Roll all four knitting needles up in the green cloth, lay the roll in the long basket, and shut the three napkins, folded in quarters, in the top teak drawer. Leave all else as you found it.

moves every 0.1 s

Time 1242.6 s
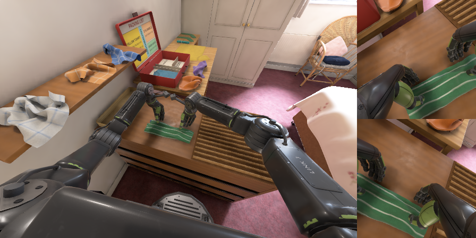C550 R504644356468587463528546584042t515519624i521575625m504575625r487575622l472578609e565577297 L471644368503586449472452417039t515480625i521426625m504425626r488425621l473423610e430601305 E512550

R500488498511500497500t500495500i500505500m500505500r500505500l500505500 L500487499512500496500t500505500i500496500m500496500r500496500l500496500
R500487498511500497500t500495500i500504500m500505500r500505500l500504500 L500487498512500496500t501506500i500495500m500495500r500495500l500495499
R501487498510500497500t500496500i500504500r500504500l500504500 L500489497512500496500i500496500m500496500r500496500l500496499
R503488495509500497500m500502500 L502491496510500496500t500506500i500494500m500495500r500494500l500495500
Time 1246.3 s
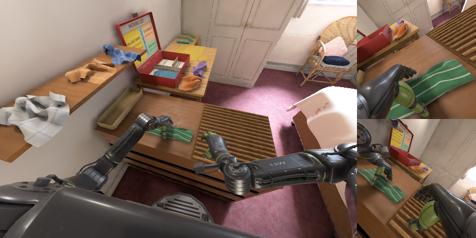C550 R529624313483592535505466594060t515509624i521584625m504584625r487585622l472587609e611573274 L484650353518598496468502405096t515511623i521396625m504396625r487395622l472398604e419620276 E512550

L500506499
L500504499
hold
hold
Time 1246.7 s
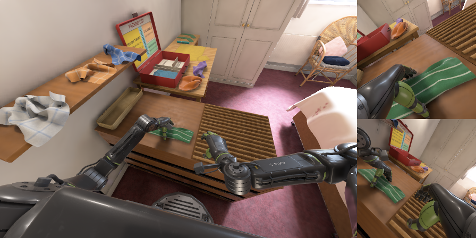C550 R529624313483592535505466594060t515509624i521584625m504584625r487585622l472587609e611573274 L484652353518598496468502405096t515511623i521396625m504396625r487395622l472398604e419620275 E512550

hold
Lt500495501i500502500m500502500r500503500l500501500
Lt500491502i499504501m500503500
Lt500497501i500501500m500501500r500504500l500501501
Lt501496502i500498500m500501501r500505500l499500500
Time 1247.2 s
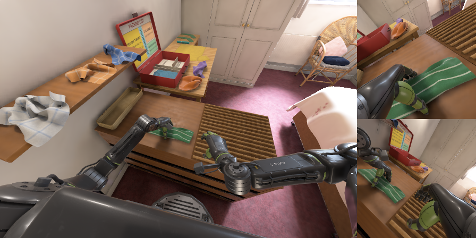C550 R529624313483592535505466594060t515509624i521584625m504584625r487585622l472587609e611573274 L484652353518598496468502405089t515505625i521402627m504398625r487398622l473402605e419620275 E512550

Lt500502500i500497499m500503501r500502500l499499499
Lt500501500i500496499m500502500r500503500l500501501
Lt500496501i500501500m500503500
Lt500501500i500501500m500499500r500503500l500502501
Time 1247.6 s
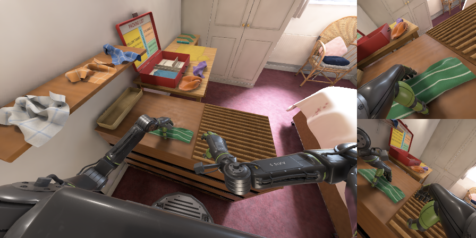C550 R529624313483592535505466594060t515509624i521584625m504584625r487585622l472587609e611573274 L484652353518598496468502405091t515505625i521398626m504400626r487402622l472401605e419620275 E512550

Lt500497501i500503501m501500500
Lt500494501i500504501m500501500
Lt500501500i500501500m500499500
Lt500501500m500501500
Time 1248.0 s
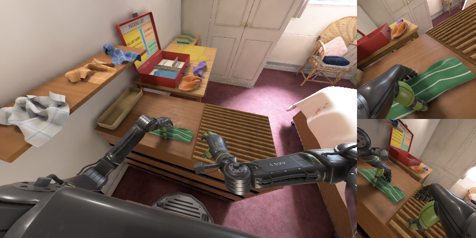C550 R529624313483592535505466594060t515509624i521584625m504584625r487585622l472587609e611573274 L484652353518598496468502405083t515500626i521403627m504400626r487404622l472403606e419620275 E512550

Lt500497500i500501500m500502500r500501500
Lt500492501i500504501m500503500l500501501
hold
Lt500496500i500503500m500502500r500501500
